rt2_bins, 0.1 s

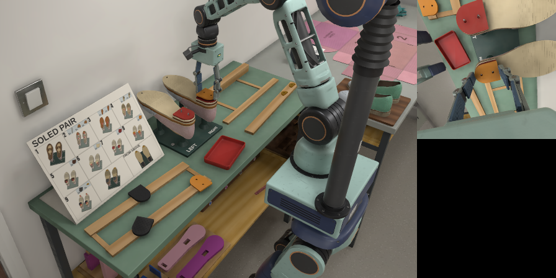R 507 -116 181, -1 1 -100, 100 0 -1, 65. Base. Camera -278 934 1006, 47 -63 -62, -80 -60 0

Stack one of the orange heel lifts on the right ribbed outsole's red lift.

0 128 128 126 128 128 128 149 128 128 128
